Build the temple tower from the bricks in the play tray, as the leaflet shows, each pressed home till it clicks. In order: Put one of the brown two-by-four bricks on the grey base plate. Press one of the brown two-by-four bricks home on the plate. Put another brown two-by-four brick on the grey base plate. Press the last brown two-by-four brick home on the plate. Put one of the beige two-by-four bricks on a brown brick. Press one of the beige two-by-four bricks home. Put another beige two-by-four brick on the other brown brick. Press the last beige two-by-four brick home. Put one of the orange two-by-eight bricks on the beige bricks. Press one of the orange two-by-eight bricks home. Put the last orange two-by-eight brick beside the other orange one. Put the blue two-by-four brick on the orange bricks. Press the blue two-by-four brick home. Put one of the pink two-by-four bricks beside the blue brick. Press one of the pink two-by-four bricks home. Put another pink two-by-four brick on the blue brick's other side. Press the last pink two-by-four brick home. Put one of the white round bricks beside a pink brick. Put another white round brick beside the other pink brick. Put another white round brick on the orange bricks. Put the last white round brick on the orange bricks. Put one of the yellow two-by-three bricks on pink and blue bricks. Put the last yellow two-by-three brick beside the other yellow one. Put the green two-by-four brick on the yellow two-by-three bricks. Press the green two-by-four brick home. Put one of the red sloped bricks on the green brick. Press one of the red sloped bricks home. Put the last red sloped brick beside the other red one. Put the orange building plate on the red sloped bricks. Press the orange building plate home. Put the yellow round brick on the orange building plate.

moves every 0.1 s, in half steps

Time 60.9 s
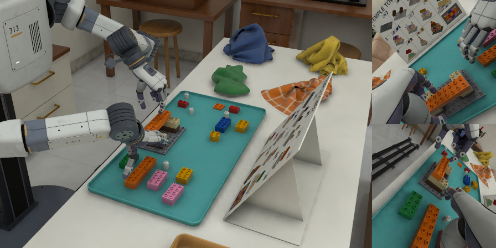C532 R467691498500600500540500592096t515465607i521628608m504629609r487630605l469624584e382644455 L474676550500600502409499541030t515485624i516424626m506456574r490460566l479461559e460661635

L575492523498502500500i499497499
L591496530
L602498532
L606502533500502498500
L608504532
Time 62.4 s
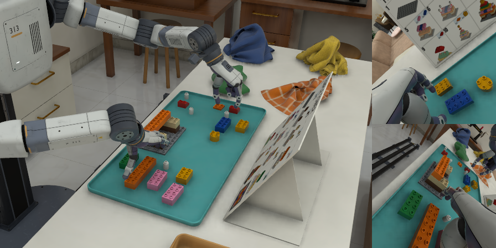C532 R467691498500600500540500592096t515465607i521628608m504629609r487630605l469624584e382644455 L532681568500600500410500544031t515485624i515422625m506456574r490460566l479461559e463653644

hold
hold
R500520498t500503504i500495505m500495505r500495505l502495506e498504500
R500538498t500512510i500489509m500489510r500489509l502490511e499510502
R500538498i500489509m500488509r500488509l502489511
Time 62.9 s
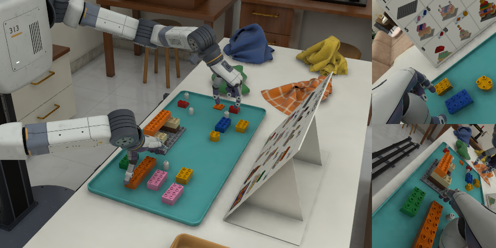C532 R467696498500600500540500592096t515471614i521621614m504622616r487622612l471617592e382645455 L532681568500600500410500544031t515485624i515422625m506456574r490460566l479461559e463653644

R500524500t500510507i500488509m500487509r500488509l501489509 L500500500
R500510500t500506503i500494504m500494504r500496503l500495504
R500506500t500498500i500498501m500500499r500494504l500496503
Rt500498497i500497500m500500498l500499501
Rt500503500i500494502m500499499r500497502
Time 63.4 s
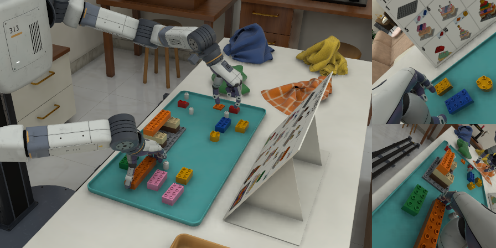C532 R467698498500600500540500592096t515473616i521616618m504617619r487612619l472609599e382646456 L532681568500600500410500544031t515485624i515422625m506456574r490460566l479461559e463653644

R500502500t500508502i500494502m500497501
R500498500t500509504m500497501
R500486502t500509504i500490505m500493503r500496502l500497502
R503470503i500488506 L500500500
R508450517t498507502
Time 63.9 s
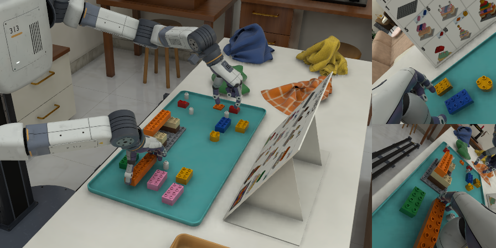C532 R468695498500600500540500592096t516478617i521617618m504616620r487609621l472607601e382645456 L532681568500600500410500544031t515485624i515422625m506456574r490460566l479461559e463653644

R512440534l500499501
R521438563
R532444583e551470527
R537456596
R539466604
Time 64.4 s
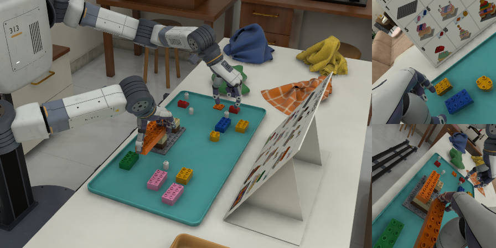C532 R475680517500600500540500592096t515478617i521617618m504616620r487608621l472605602e392639461 L532681568500600500410500544031t515485624i515422625m506456574r490460566l479461559e463653644

R539478606
R539484604
R534494591
R527500574e542494548
R518506549e526494531
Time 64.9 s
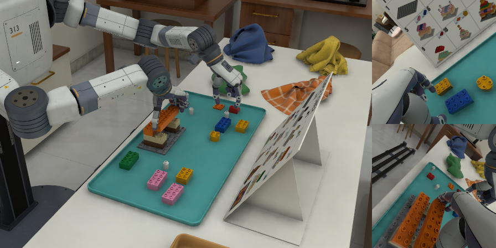C532 R483678540499600500540500592096t515478617i521617618m504616620r487608621l472605602e406637474 L532681568500600500410500544031t515485624i515422625m506456574r490460566l479461559e463653644

R511508530
R505506513
hold
hold
hold
R500512498502498501500
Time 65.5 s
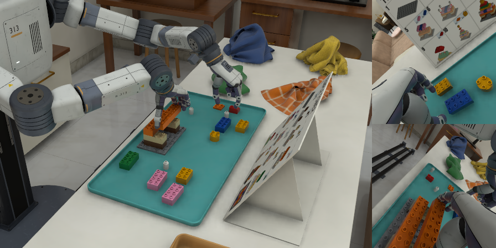C532 R484679543500600500540500592096t515478617i521617618m504616620r487608621l472605602e408637477 L532681568500600500410500544031t515485624i515422625m506456574r490460566l479461559e463653644

R500522498505498503500
R500528498505498503500
R498526500
R496518501
R493510504
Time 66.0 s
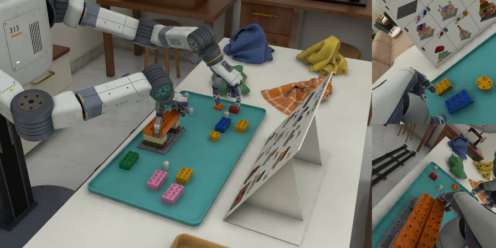C532 R484685543498600503539498592096t515478617i521617618m504616620r487608621l472605602e408641478 L532681568500600500410500544031t515485624i515422625m506456574r490460566l479461559e463653644

R494506501
R496508501t498506502m501492502
R500506498
R499504496
R500504500
R503504503
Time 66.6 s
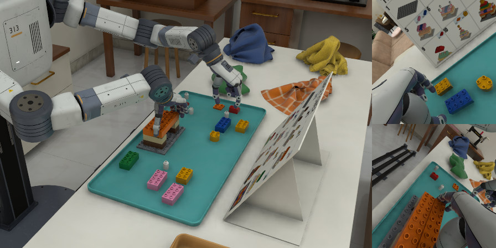C532 R483686543498600503539498592096t515478617i522617619m505616620r487608621l472605602e407642477 L532681568500600500410500544031t515485624i515422625m506456574r490460566l479461559e463653644

R503504505
R503504503
R500504498
R499504494
R499508494
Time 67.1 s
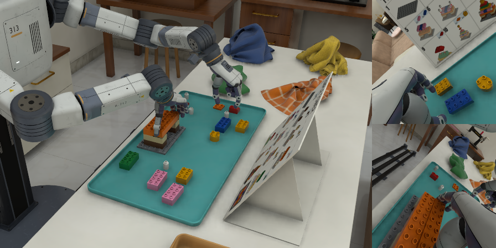C532 R484686543498600503539498592096t515478617i522617619m505616620r487608621l472605602e408642478 L532681568500600500410500544031t515485624i515422625m506456574r490460566l479461559e463653644

R499510496
R500516498499500502500t499507502i498489504m500493502
R500522498497500503500
R499524496502500500500
R499526494506500499500
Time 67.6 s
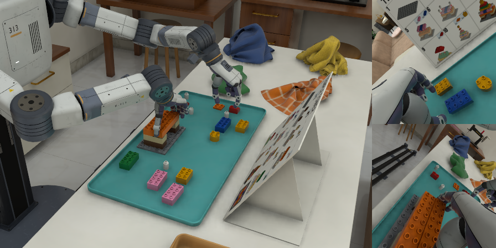C532 R483686543498600502539499592096t515478617i521617618m504616620r487608621l472605602e407642478 L531681568500600500410500544031t515485624i515422625m506456574r490460566l479461559e463653644

R499526496500500502500
R501526498493500506500
R501524498497502503500i500486505
R499522496506502499500
R499524496504500499500
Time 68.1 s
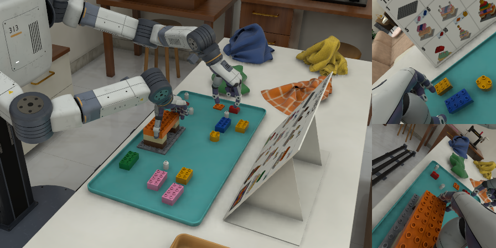C532 R483687543499600503539498592096t515479617i521618617m505617620r487608621l472605602e407644477 L531681568500600500410500544031t515485624i515422625m506456574r490460566l479461559e463653644

R501522496497500503500i499488505
hold
hold
Rt498505502i499485507
hold
hold
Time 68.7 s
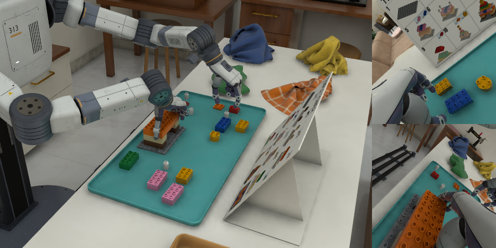C532 R483688543499600504539497592096t515478617i521619617m505617620r487608621l472605602e407644477 L531681568500600500410500544031t515485624i515422625m506456574r490460566l479461559e463653644

R500506498t502503502i500493503m500496501e504488499 L500508492
R502494500t500501500i500500499m500501500e504484499 L496514482
R502490501t500499499i500502498m500503498r500502499l500502498 L492528473
R502486501t499497498i500504497m500504497r500505497l500504497 L487534470
R500476500t499494496i500505496m500505495r500513492l500512491 L489532480
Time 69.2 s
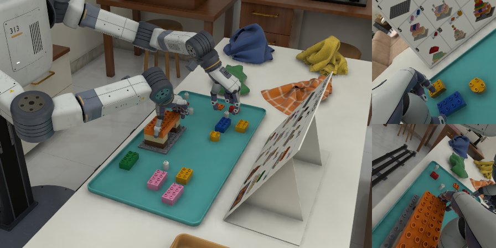C532 R484686543498600503539498592096t515476616i521621615m505620618r487610620l472605601e408642477 L530686563500600500410500544031t515485624i515422625m506456574r490460566l479461559e462655641

R499470494t498495496i500503497r500511493 L496524491
R497470470t500497498i500500499m500502498r500508494 L499516496
R496478437i500498501m499500500r500505496l499504496
R493488407498500499500l499504496
R491498391498498499500
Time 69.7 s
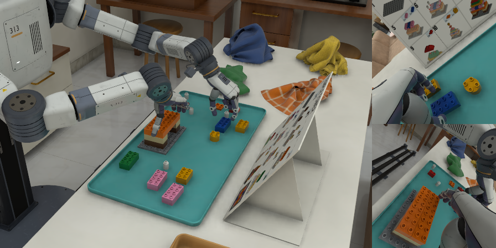C532 R483680531498600502539499592096t515471613i521623613m504623615r487623611l472616593e404639472 L529689562500600500410500544031t515485624i515422625m506456574r490460566l479461559e462657640

R492508385m500499500e464496459
R494512384498498499500
R494516384
R492520387
R493524401498500500500
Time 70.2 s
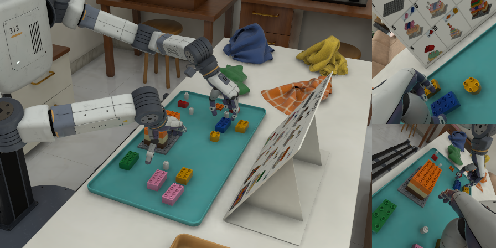C532 R480683502500600501538499592096t515471613i521622614m504622615r487623611l471618592e395640463 L529689562500600500410500544031t515485624i515422625m506456574r490460566l479461559e462657640

R494524423
R497522451498498499500
R498518472
R499512488
hold
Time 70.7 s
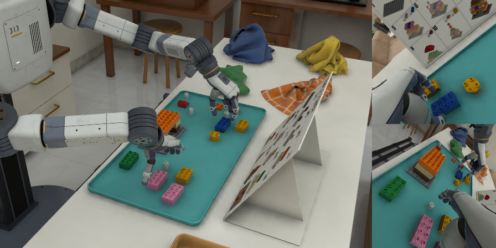C532 R479688489500600500537500593096t515471613i521622614m504622615r487623611l471618592e393642462 L529689562500600500410500544031t515485624i515422625m506456574r490460566l479461559e462657640

hold
hold
L500502500498502500500t500495500i500504500
L500506500
L500522500i500504500
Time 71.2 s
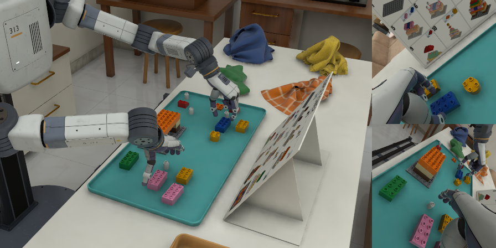C532 R479688490500600500537500593096t515471613i521622614m504622615r487623611l471618592e393642462 L529690562500600499411500545025t515481624i515426625m506456574r490460566l479461559e462657641

L498536500t500496500i500504500
L498536500i500504500
L500524500t500497500i500504500
Lt500497500i500504500
L500504500t500497500i500504500
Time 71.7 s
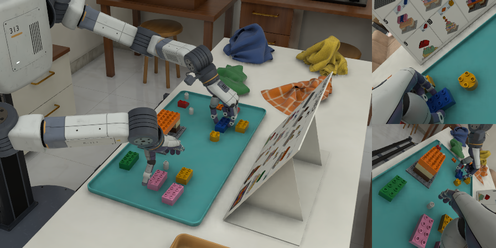C532 R479688490500600500537500593096t515471613i521622614m504622615r487623611l471618592e393642462 L529696562500600500411500545018t515476624i515431625m506456574r490460566l479461559e460660640

Lt500497500i500504500
L500498500t500501500i500501500
L498488500t500493499i501508498m500500499r500500499l500500499
L496472499500502500500t501484496i502516495m500500497r500500497l500500497
L484456493500514500500t502477494i503521493
L468450487500530500500m500500497r500500497
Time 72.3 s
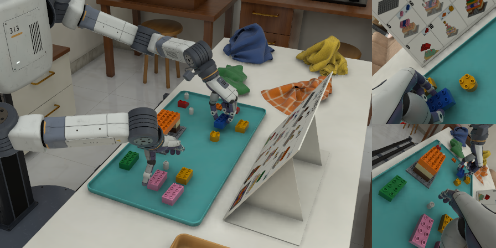C532 R480688490500600500537500593096t515471613i521622614m504622615r487623611l471618592e393642462 L528691561500600500412500548015t515475624i516434625m506456571r490460564l479461557e461658641

L451452483500544500500i503521493m500500497r500500497l501499498
L442458481500552500500m500500497l501499498
L437464478500556500500m500500497r500500497l501499498
L437470476500558502500t502478493m500500497r500499497l500500498
L437474478500556502500e504486507
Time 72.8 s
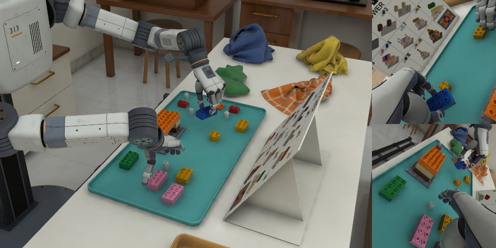C532 R479688490500600500537500593096t515471613i521622614m504622615r487623611l471618592e393642462 L513681556500600500442500581015t515474624i516434625m506456567r490460560l479460554e462655645

L437476478500556500500m500500497r500499497l500500498
L435480478498558500500
L437484476499558502500
L437484476500558502500m500499498r500499499l500499499
L437486476500556502500
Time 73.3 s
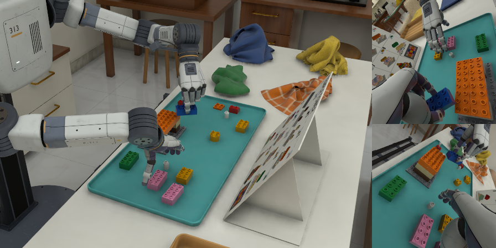C532 R479688490500600500537500593096t515471613i521622614m504622615r487623611l471618592e393642462 L499676551500600500483500599015t516474624i516433625m506456564r490459557l479460552e462653644

L437488478500556500500
L437490478500556500500r500499499
L446494480500548502500
L457500483500538502500
L471504490500528502500
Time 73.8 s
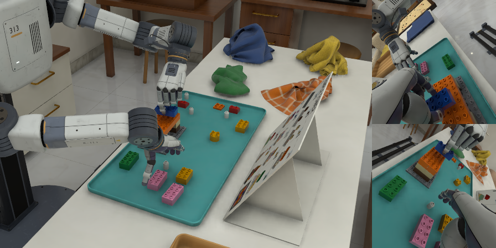C532 R479688490500600500537500593096t515471613i521622614m504622615r487623611l471618592e393642462 L482674545500600500532500595015t516474624i516433625m506455562r490458556l478459551e463653637

L480506492500518500500
L491504496500508500500
hold
hold
hold
Rt500502501i499498502m500493502r500498501
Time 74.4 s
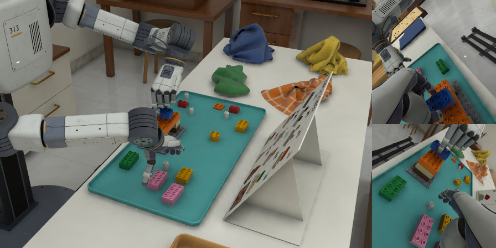C532 R479688490500600500537500593096t515471613i521622614m504622615r487623611l471618592e393642462 L480674544500600500540500592015t516474624i516433625m506455562r490457556l478459551e463654635

Rt501506505i497493506m500463502r500480506l500493505
Rt500512508i495487509m501433483r501436496l503460515
Rt499514508i495485508m502435464r502424470l506430497
Rt502511505m502461460r502445452l507433463
Rt500506502r502479463l505464456
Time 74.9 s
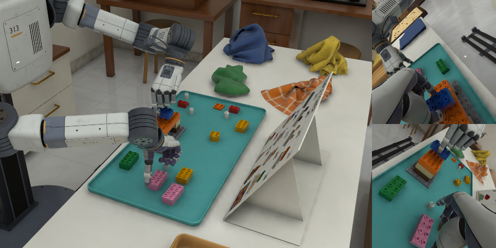C532 R479688490500600500537500593077t515485622i515607623m506547585r489544585l477546590e393642462 L480674544500600500540500592015t516474624i516433625m506455562r490457556l478459551e463654635

Rl501492471
Rm500499497l500500490
Rt499510502i500495502r500500496 L500502502
Ri500489502 L500512502500498500500
Rt500509501i500489501 L502524501
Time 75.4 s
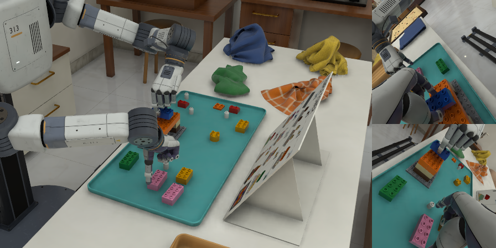C532 R479688490500600500537500593062t515495624i515600625m506543575r490540567l479539560e393642462 L480675544500600500540500592015t516474624i516433625m506455562r490457556l478459551e463654636

Rt500505500i500495500 L502524501500498502500
Rt500501500 L502516501
Rt500507501i500494501m500500498r500500498l500501498 L500508498
Rt500501500i500499500m500500499r500500499l500501500 L499506496
L501504498
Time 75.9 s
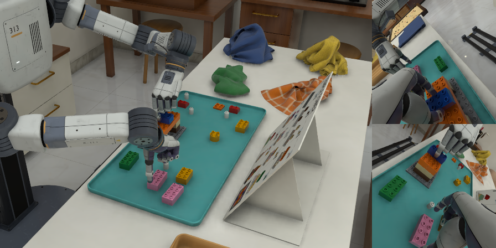C532 R479688490500600500537500593050t515502625i515591626m506543573r490540565l478539559e393642462 L480679544499600500539500592015t516474624i516433625m506455562r490457556l478459551e462656636

Rt500497499m500500501r500500501 L504504501
L503504503
L499502506
R500500500 L497502505
L496504501
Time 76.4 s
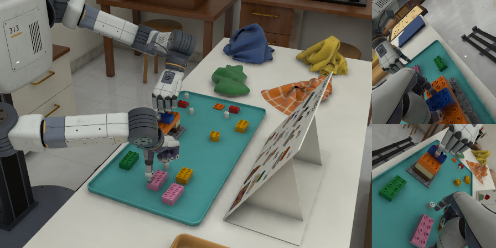C532 R479688490500600500537500593054t515500624i515593625m506543574r490540566l478540560e393642462 L480679545499600500539500592015t515474624i516433625m506455562r490457556l478459551e462656636

L497502497
L499504494
L501506498
L502506501
L503508503
L503510503
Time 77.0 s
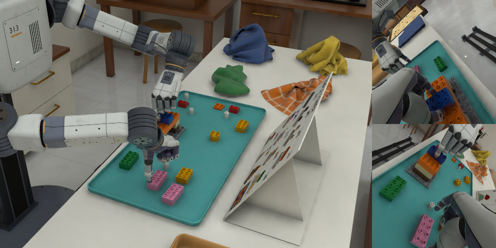C532 R479688490500600500537500593054t515499624i515593625m506543574r490540566l478540560e393642462 L480679544499600500539501592015t516474624i516433625m506455562r490457556l478459551e462656636

L502510501
L502510501
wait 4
R504502499
hold
hold
hold
L502506501t501489497i501511497
L502502501t500499500i500501500
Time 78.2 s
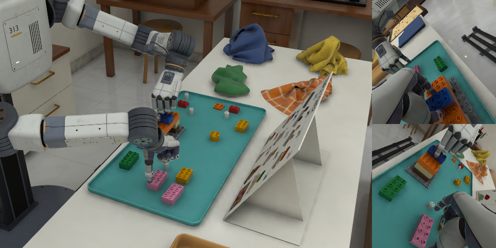C532 R479688490500600500537500593054t515499624i515593625m506543574r490540566l478540560e393642462 L480679545499600500539501592015t516474624i515432625m506455562r490457556l478459551e462656636

L502498500t500502500i500498500
L502492500t500504500i500496500
L502478500t500509500i500491500m500501503r500501502l500501502
L501464506t500509500i500491500m500502507r500503503l500501504
L509472529t500506500i500495500m500502507r500502506l500501503
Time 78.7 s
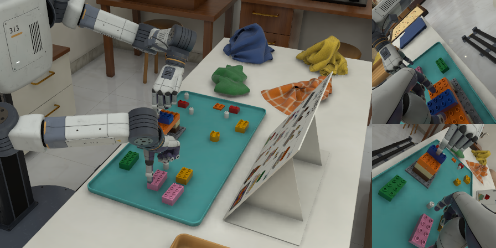C532 R480688489500600500537500593054t515499624i515593625m506543574r490540566l478540560e393642462 L480674545499600500539500592029t515483624i515422625m506457567r490460558l478460554e463655636

L518492549m500500506r500501504l501501505
L515512540m500499505r500500503l501501504
L506522517m500499504r500500502l501501504
L501528504500500500500r500500502l500500502e495506514
L501532504r500500502
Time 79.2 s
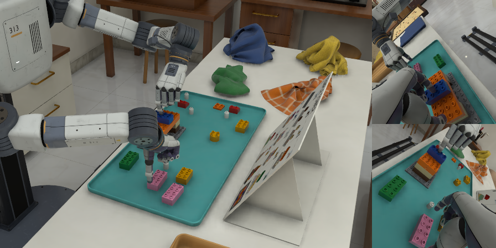C532 R480688490500600500537500593054t515499624i515593625m506543574r490540566l478540560e393642462 L483676552499600499539501592030t515484624i515423625m506456574r490460563l479461559e462655642

L504542509r500500502
L506550509
L506546507i500500501r500500502
Li500500502
Li500501502
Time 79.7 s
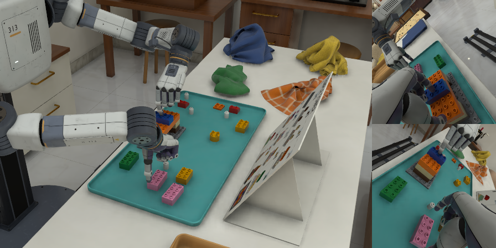C532 R479688490501600499537500593054t515499624i515593625m506543574r490540566l478540560e393642462 L483678552499600495539505592031t515484624i515421624m506456574r490460566l479461559e461656644

hold
hold
R506528499500500502500t500506500i500495500 L502520501i501501502
R506548499e501510504 L501498498i501502502
R504548499t500506500i500495500e501512504 L501484496
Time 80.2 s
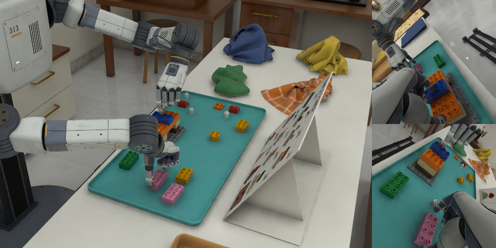C532 R480694490500600500537500593047t515504624i515589625m506543574r490540566l478540560e393643463 L483677552498600498539503592031t515484624i515421627m506456574r490460566l479461559e462656643

R501524498t500506500i500495500 L501478498
Rt500505500i500495500 L500474510503492497500i500501499
R498502500t500505500i500495500 L503480522501484498500i500500499
Rt500500501i499500500 L511490538500472500500
R500500500t500508500i500492500m500500499r500500499l501500499 L516498552500460500500
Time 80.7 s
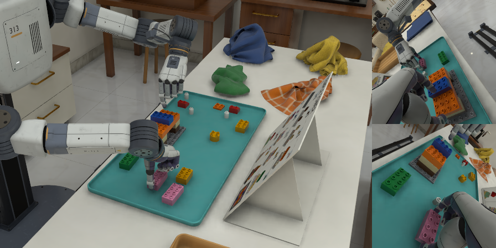C532 R480696490500600500537500593041t515508624i515585625m506543574r490540566l478540560e393644463 L484672556499600499529501596030t515484624i515423626m506456574r490460566l479461559e462653647

R500486500500502500500t501517499i502483499m500500497r500500497l501500497 L520504569500448500500
R499470504500506500500t501525497i502476497 L521508579500442500500i500499500
R500454516500516500500t501523497i502477497m500500497r500500497l501500497 L521514583500438500500
R499448533500530500500t501524496i502476496m500500497r500500497l501500498 L521516581500438500500
R496448546500544500500m500500497l500500498 L521518583500438502500
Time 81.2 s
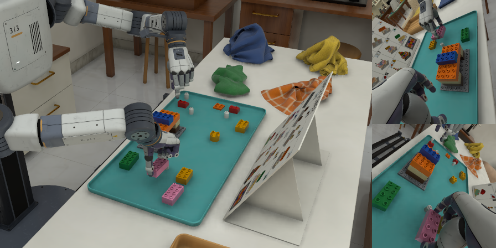C532 R480687494500600500551501586038t515511624i515583626m506543570r490540562l479540556e391641460 L490675578500600499473501596031t515484624i515422626m506456574r490460566l479461559e453653670

R494456555500554500500m500500497r500500497l500500498 L521520583500438502500
R496462561500558500500e481470480 L521524581502438500500
R496468563502558500500t502524497m501500497r500501497l500501498e491464486 L521526581502438500500
R496472563502558500500e501468494 L523528583500438500500
R496476561502560500500m500500497r500501498l500501498e511478504 L523532583500440500500
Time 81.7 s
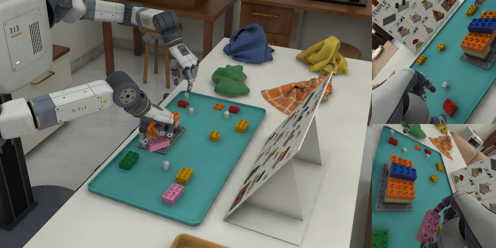C532 R478678509500600500586500550038t515510624i515583625m507544565r490541558l478541553e387634456 L496682599500600499426500568031t515484624i515422626m506456574r490460566l479461559e442649687

R496478561500562500500 L521532571500446500500
R496480561500560500500 L515530556500456500500
R498484562500560500500m500501499r500501499l500501499 L511530537502470500500
R498484562500560500500 L505526523502484500500
R498488562500562500500 L502516510
